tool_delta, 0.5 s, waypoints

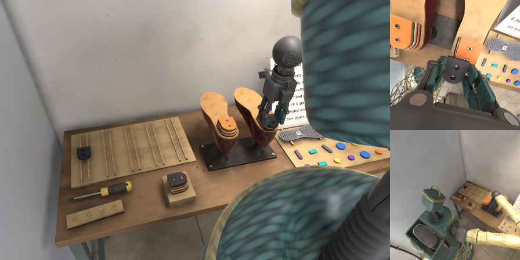R 270 589 718, 1 100 0, 96 -1 27, 47. Base. Camera 822, 2 67 74, 100 -3 0

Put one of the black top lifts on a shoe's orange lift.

R491518501501499500497 B500500500
